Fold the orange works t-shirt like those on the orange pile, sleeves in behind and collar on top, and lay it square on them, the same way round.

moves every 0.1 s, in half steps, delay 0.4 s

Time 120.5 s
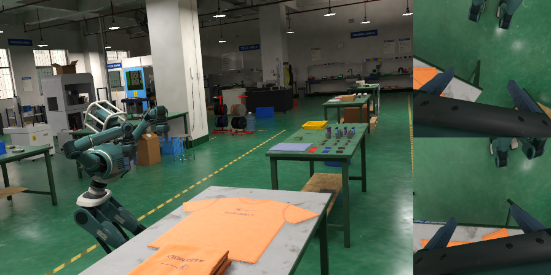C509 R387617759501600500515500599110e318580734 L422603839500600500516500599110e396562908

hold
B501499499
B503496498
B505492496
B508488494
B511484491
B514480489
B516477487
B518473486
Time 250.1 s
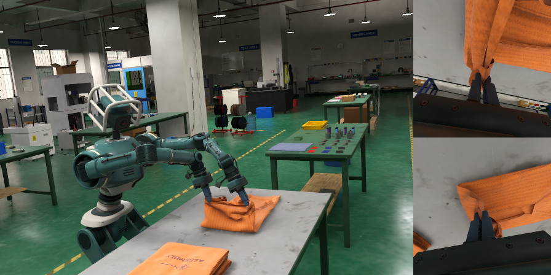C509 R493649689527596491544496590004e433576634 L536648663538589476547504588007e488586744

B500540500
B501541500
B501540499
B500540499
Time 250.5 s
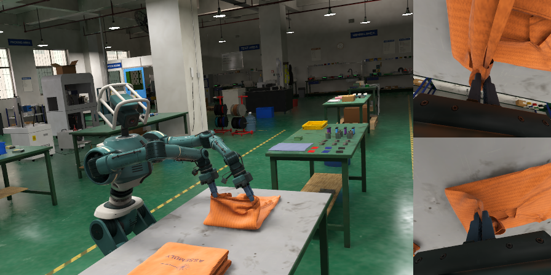C509 R500649703527596491544496590004e440576649 L543648678538589476547504588007e495586759

B500538500
B500537500
B500535500
B500533499
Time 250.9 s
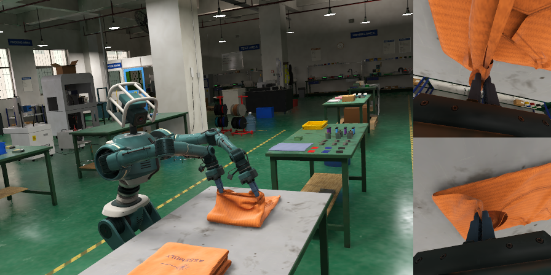C509 R508649718527596491544496590004e448576664 L551648693538589476547504588007e503586774

B500531500
B500529500
B500527500
B500524499
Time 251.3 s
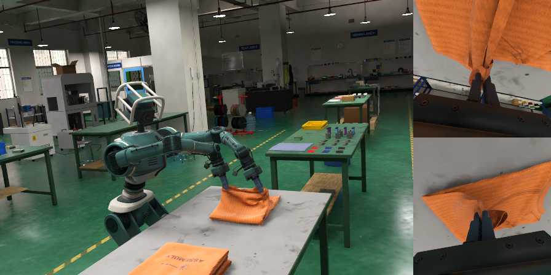C509 R515649732527596491544496590004e455576678 L558648707538589476547504588007e510586788

B500522500
B500519500
B500515500
B500512500
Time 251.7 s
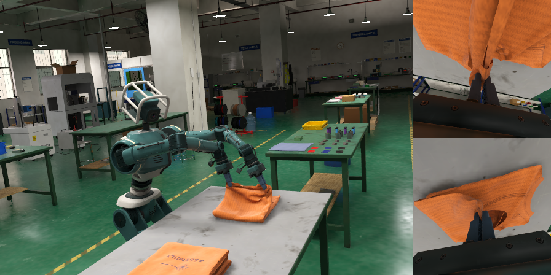C509 R520649743527596491544496590004e460576689 L563648718538589476547504588007e516586799

R499500497 B500509500
B500506500
hold
hold
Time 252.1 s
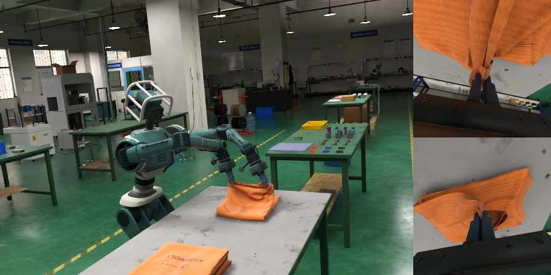C509 R524649749527596491544496590004e464576697 L566648724538589476547504588007e519586806

hold
hold
hold
hold
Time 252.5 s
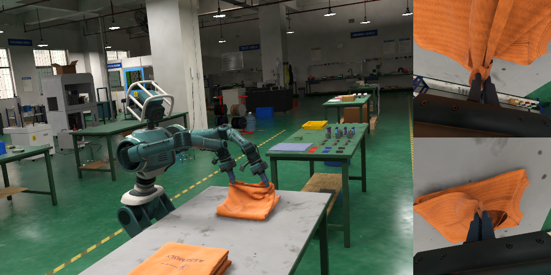C509 R525649751527596491544496590004e465576699 L567648726538589476547504588007e521586809

hold
R498500495 L498500495 B500502500
R496500489 L496500489 B500504500
R493500486 L493500486 B499507501
R492500483 L493500481 B499509501
R490500478 L490500478 B499512501
R490500474 L488500473 B499513501
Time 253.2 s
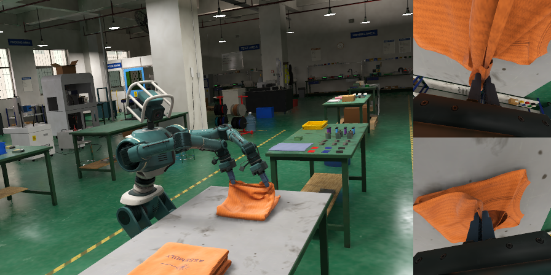C509 R525649751527596491544496590004e465576699 L567648726538589476547504588007e521586809

R487500470 L487500470 B499515501
R485500471 L487500470 B499515502
R487500470500502500500 L487500470500502500500 B499516502
R487500470 L488500468 B499515502
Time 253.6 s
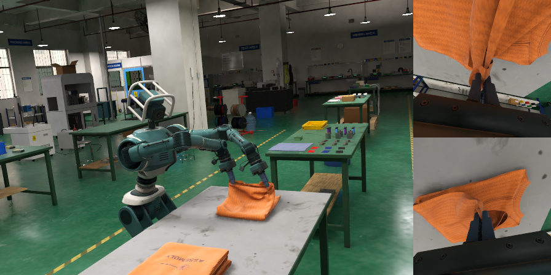C509 R524649751527596491544496590004e465575699 L567648726538589476547504588007e521587809

R487500470 L486500467 B499515501
R489500471 L487500470 B499514501
R489500475 L489500475 B499513501
R490500478499502502500 L492500479 B499511501
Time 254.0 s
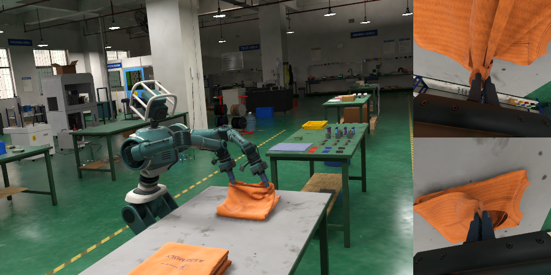C509 R525649751527596491544496590004e465574699 L567648726538589476547504588007e521588809

R493500481 L493500481 B499509501
R495500487 L495500487 B500507501
R495500491 L495500491 B500504500
hold
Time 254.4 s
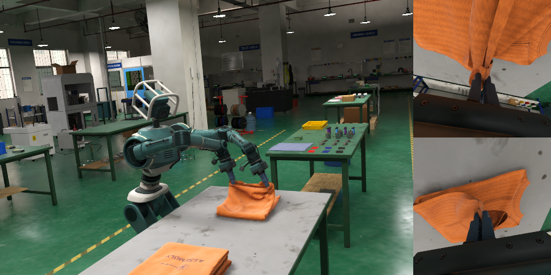C509 R525649751527596491544496590004e464574700 L567648726538589476547504588007e521589809

hold
hold
hold
L500500500
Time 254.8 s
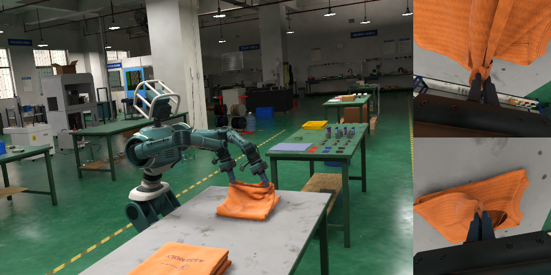C509 R525649751527596490544497590004e464574701 L567648726538589476547504588007e521590809

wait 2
R505504509 L505504509497502501500
R509510519497502501500 L509510519497502503500
R515516529494502504500 L515516531493504506500
R518522537494502504500 L517520536490506507500
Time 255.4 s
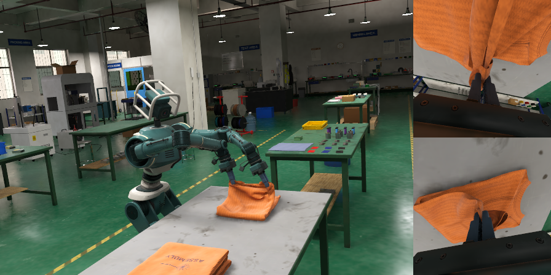C509 R525649751527596490544497590004e464574700 L567648726538589476547504588007e521590809

R518526537494502504500 L517526539490506507500
R518528537494502504500 L516528538490504507500
R517528534494502504500 L516528533490506507500
R516530532494502504500 L516532533490506507500
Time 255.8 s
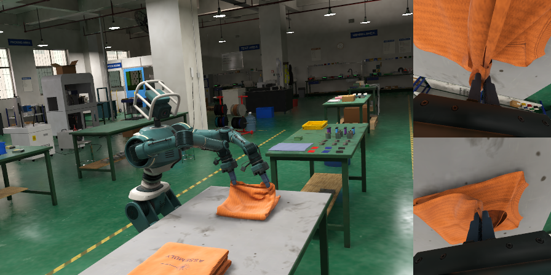C509 R527652755525596488545500589004e467575705 L569651730535589472549508587007e523591814

R515532529492502503500 L515534531489506506500
R512536527494502504500 L511536529488506508500
R513538526493502506500 L512538527488506508500e505526533
R512538523493502506500 L511540525490506507500
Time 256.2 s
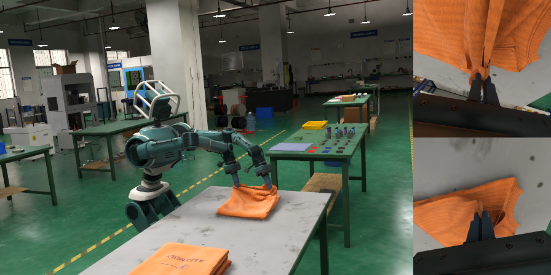C509 R530658763522596483546505588003e473579715 L573656738530588464552517584007e527595825

R509534519494502504500 L508536521491506505500
R507526514 L504526515493504506500
R504514506 L503512508
R501504503500500500500
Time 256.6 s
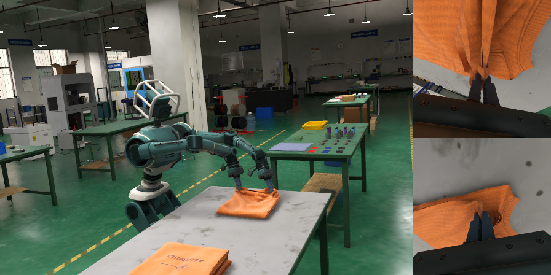C509 R533665769518596478547511587003e477585725 L575664744524586456554526580007e529600833

L501500498
hold
hold
hold
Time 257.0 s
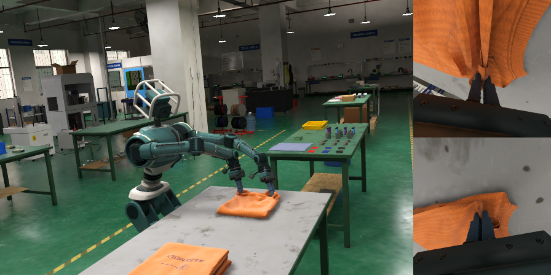C509 R534670771517596476548513587003e479589731 L576669747520585452555531578007e529605837

hold
hold
L498500499
hold
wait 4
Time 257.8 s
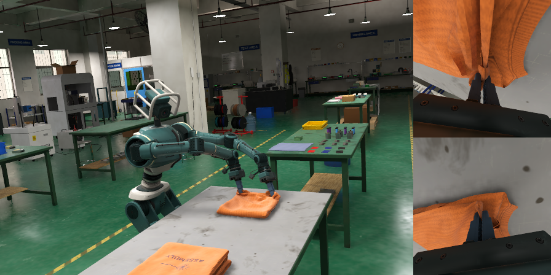C509 R534670771517596476548513587003e479589731 L576669746520585452555531578007e528605836

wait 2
R502500505500500500513 L503500503500500500510
R505500509500500500518 L507500510503500499515
R507500514 L507500514
R507500514502500501512 L507498514503500499510
R505500513503500499500 L505498513
R507500510501500498504 L508498512503498499503
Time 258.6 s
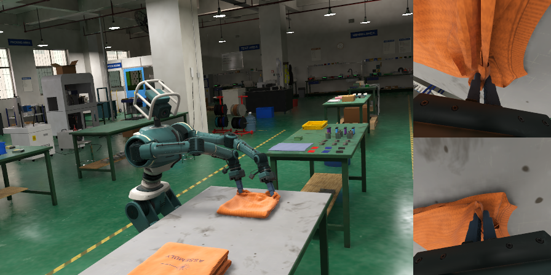C509 R535670772517596476548513587011e479589732 L576669747520585452555531578013e529605837

R508500512 L508500512
R508500512 L508500512503498499500
R507500514503500499500 L505500513
R506500511 L506500511503500499500
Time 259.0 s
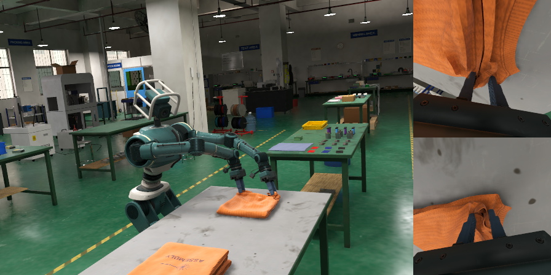C509 R536670774517596477548512587031e479590734 L578668750521586453555529578030e529604838

R506500511 L506500511
R505500513500498500500 L508500512503498499500
R507500514 L507498514
R506500511501500498500 L505498513503498499500
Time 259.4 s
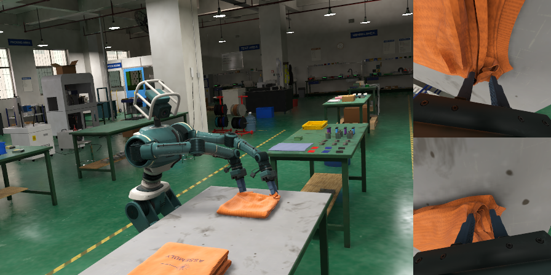C509 R537670777517596478548511587031e480591737 L579668752522587455554528579030e529604840

R505492509503500499500 L502490510504500500500
R503482503502500501500 L500478504504498500500
R502474501 L499468502504498500500
R499470502501500503513 L498464504506498501514e503470499
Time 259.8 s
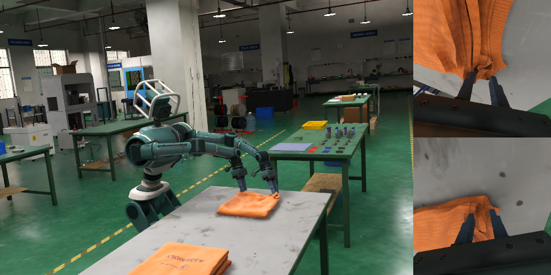C509 R539670780518596478547511587031e480592739 L581668755523587457554526580030e529604841

R499466502 L497464503507498499500
R500466500501500503524 L495466502509496500526
R500466500501500503500 L495470502511496501500
R501468498503500503515 L494470499513496501515
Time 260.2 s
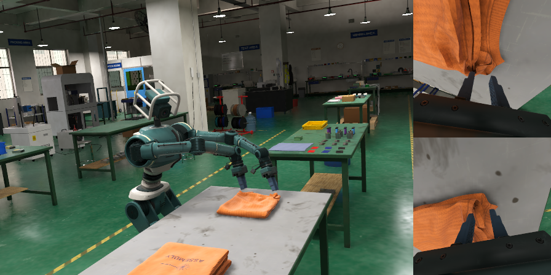C509 R539666781517596479547510587032e480591740 L581663756523589460553523582031e530601842

R499472497503500503500 L494476499510496502500
R499478497503500503500 L496482500508496502500
R500488500 L497490501
R500496500
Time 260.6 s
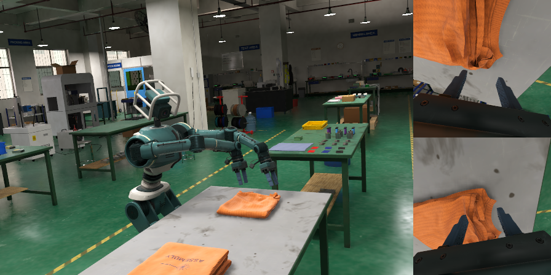C509 R539659781516597480547510588065e480587739 L580656757524591467551517584065e530595840

hold
hold
B500499500
B500495500
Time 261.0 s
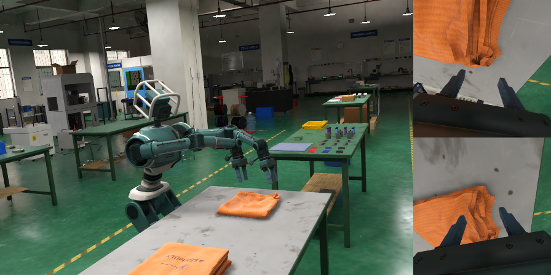C509 R539655780514597482547510588068e479585738 L579653757524593472549513586068e530592838

B500490500
B500484499
B501479499
B501475499
B501471500
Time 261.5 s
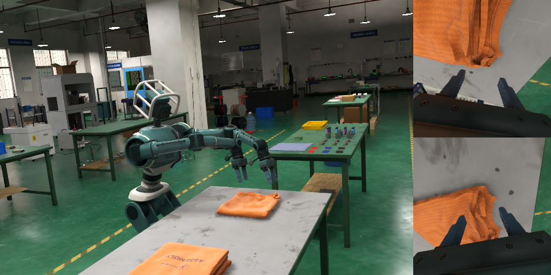C509 R539655779514597481547510588068e479585738 L578653756524593472549514586068e529592837

B500468499
B501466499
B501464499
B501462499
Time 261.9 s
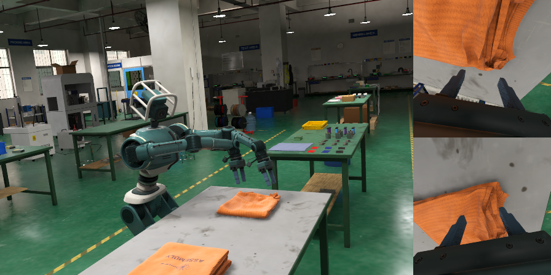C509 R535655770514597482547510588068e475585730 L574653747524593472549513586068e526592830

B501462499
B501463499
B501465499
B500467499
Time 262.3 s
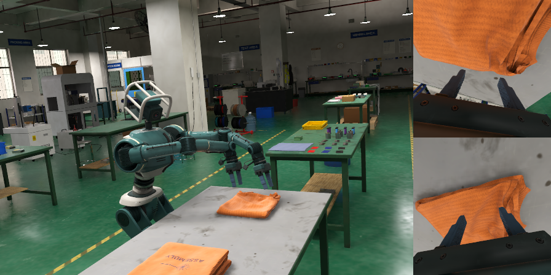C509 R528655757514597482547510588068e469585717 L568653733524593472549513586068e520592816

B500469499
B501473499
B501477500
B501482500
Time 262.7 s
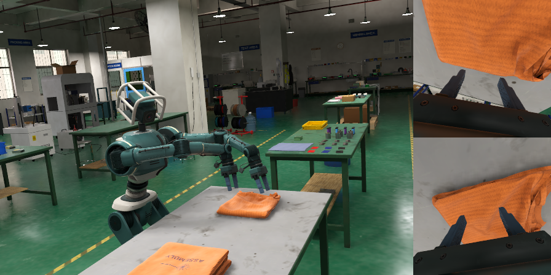C509 R522655742514597482548510587068e462585702 L561653719524593472550513586068e514592802

B500487500
B500492499
hold
hold
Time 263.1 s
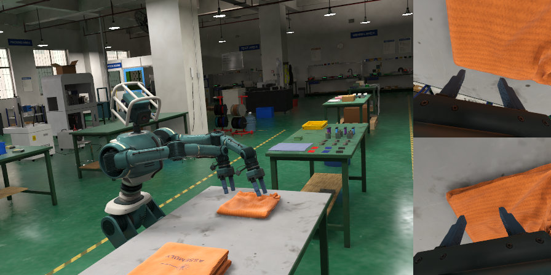C509 R517655732514597482548510587068e457585692 L556653708524593472550513586068e509592791

hold
hold
hold
R498502495501500498487 L498502495503500499487
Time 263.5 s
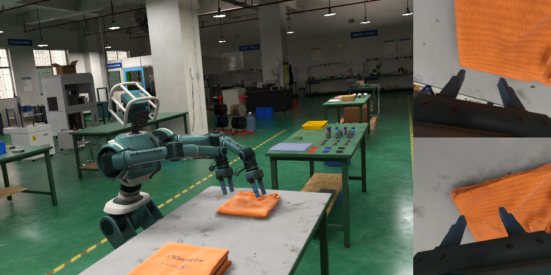C509 R516655729514597482548510587068e455585688 L555653705524593472550513586068e507592787

R493504490503498497500 L493504490503498497500
R489506482506498496500 L490506482506496496500
R486506478507498494500 L489506480507496494500
R486508478507498494500 L488506477510496493500
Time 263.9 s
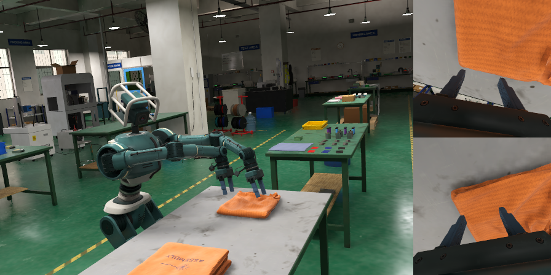C509 R516655729514597482548510587068e456585688 L555653706524593472550513586067e507592787

R486508478507498494500 L488506477510496493500
R487508476507498494500 L487508476510496493500
R487508476509498495500 L488508477508496493500
R486510478508496497500 L488508477507496494500
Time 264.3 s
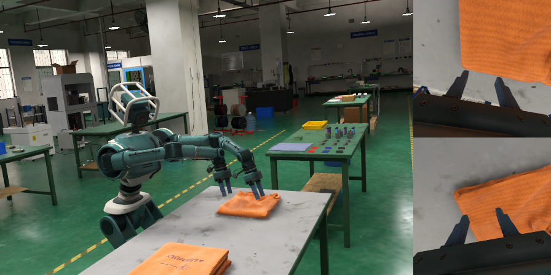C509 R513656726517597486547505588055e454584681 L553654702527593477548508587055e506592783

R484510477506496496500 L488508477509494495500
R484510477507498494500 L487508476509494495500
R487508476507498494500 L486506478510496493500
R489506482506498496500 L490506482507498494500
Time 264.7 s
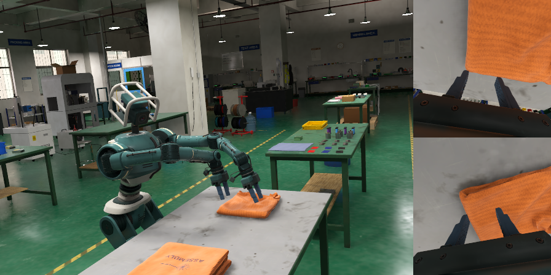C509 R510658721521597492545497589055e452583671 L551656697533593484546500589055e505592775

R492504488503498497500 L493506486504498495500
R496502494
hold
hold
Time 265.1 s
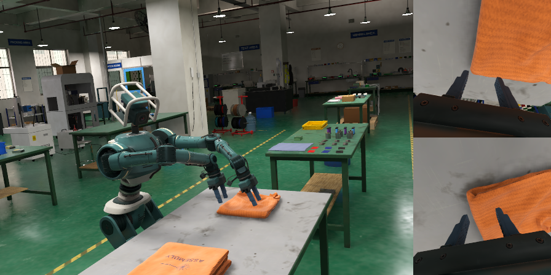C509 R507660716525597497543491590055e449583663 L548658692537593491542492590055e502592767

R500500500
hold
hold
hold
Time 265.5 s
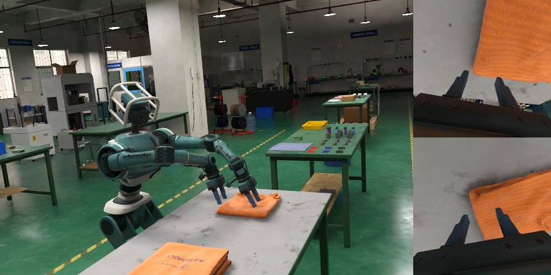C509 R507660715526597498543490590055e447584660 L547658691538592492541490590055e501593764

L502500501
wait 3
R500508500503500499492 L500508500502500501492
R499516497 L499516497
R498524495 L500524496503498499500
R498526495501500498500 L500526496
R501528494 L499528497
R500530496503500499500 L500528496e493508486
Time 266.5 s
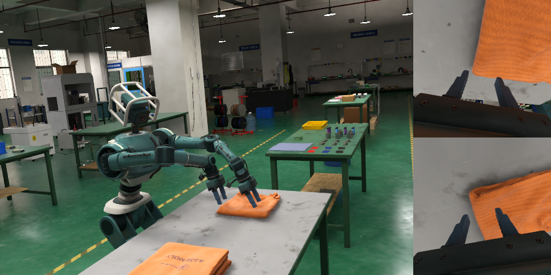C509 R507661715526596499543489590049e447584659 L548659691538592493541490590050e501593764

R498530495 L502528496503500499500e490512482
R498528495503498499500 L502526496e491514481
R500524496 L499526497503498499500e490516489
R500520496501500498500 L501520498
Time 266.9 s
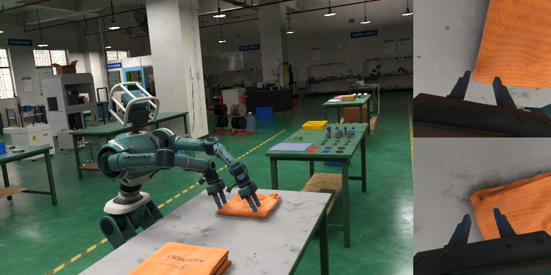C509 R506667714527596500542488590047e447587659 L547665690538592494541489591047e499597762

L499512497
R498504499
R500500500
hold
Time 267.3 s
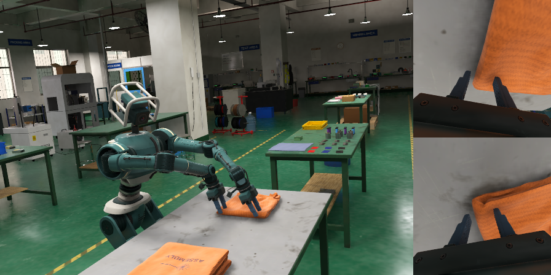C509 R506672713527596502542487590047e447591658 L548670690539592496540487591047e497599758

hold
R500502500 L502500501
R502504501 L502504501
R502506501 L503508499
R502506501 L503508499
R503508499 L504506500
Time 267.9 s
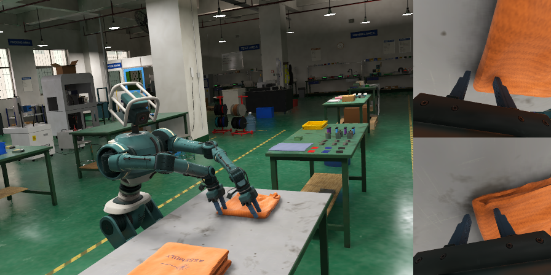C509 R506673713528596502542486590047e447591657 L548671689539592496540487591047e497600758

R503508499 L504508500
R502506501 L503508499
R500506500 L503506499
L503506499
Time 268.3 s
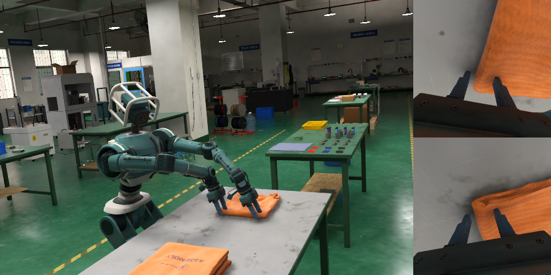C509 R506674713528596502542486590047e447592658 L548673689539592496540487591047e496601757

R501504498 L503508499
R503504499 L502508501
R503506499
L502506501
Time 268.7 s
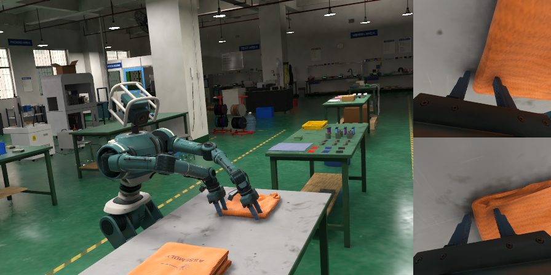C509 R507675713528596502542486590047e447593658 L549674689539592496540487591047e495603756

L504508502
R501506498
hold
R503506499
hold
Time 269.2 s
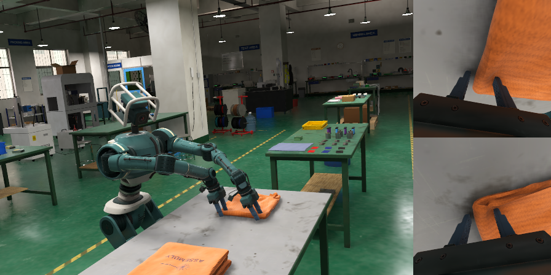C509 R507675713528596502542486590047e447593658 L549674689539592496540487591047e495603756

hold
R501508498
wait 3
L504510502
R503506499500500500500
L504508502503500499500
R501508498502500501500
R500508500502500501496 L504510502503500499496
R502508501
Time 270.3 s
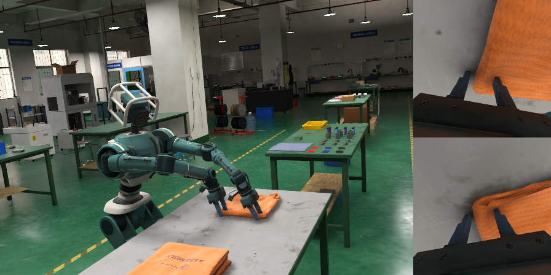C509 R507676713529596502542485590047e447593658 L549674689539592496540487591047e495603756

R502508501500500500495 L505510504503500499495
R502508501503502499500
R503508499503502499496 L505508504503500499496
R502508501 L506508507
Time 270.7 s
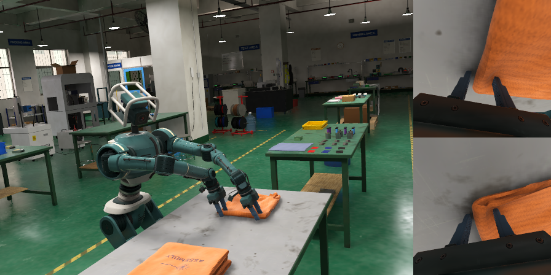C509 R507676713529596504541484590043e447593657 L549674689540592497540485591043e495603755

R503508499500500500495 L505508504503500499496
R502508501 L505508504505498498500
R501510498502500501497 L503508503503500499496
R502510501 L505510504503500499500
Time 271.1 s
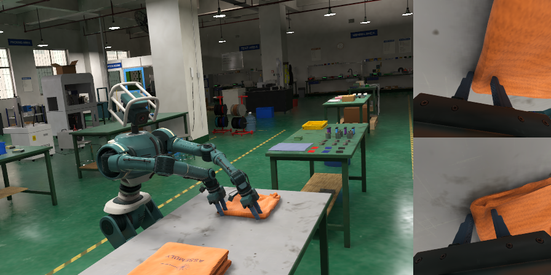C509 R507676714530595506542481589036e446594657 L549674690541591498540484590036e494603755

R500508500500500500495 L505510504503500499495
R500508500500500500500
R501510498502500501496 L503508503503500499496
R502510501502500501500
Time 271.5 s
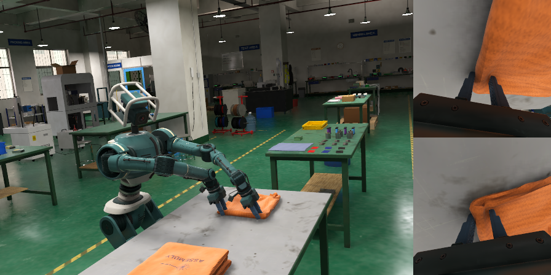C509 R508676714531595508541479589029e446594657 L550674690542591500539482590029e494604754

R502510501500500500496 L503510503503500499495
R502510501501500498500 L504510506
R502510501503500499494 L504510506502500501495
L506510507502500501500
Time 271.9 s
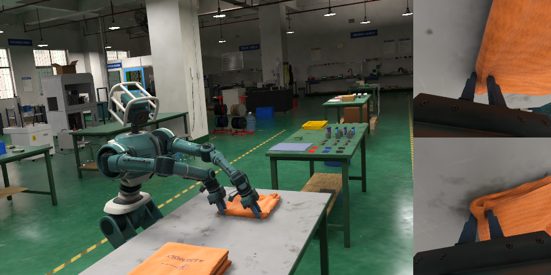C509 R508675715531594509541478588022e446595656 L550674691543590502539479590022e493604753

R501510503502500501492 L505512509504498500492
R503508508500500500492 L508512512503498499492
R502512510499500502495 L505514513502500501495
R501512507500500504495 L505512513501500503495
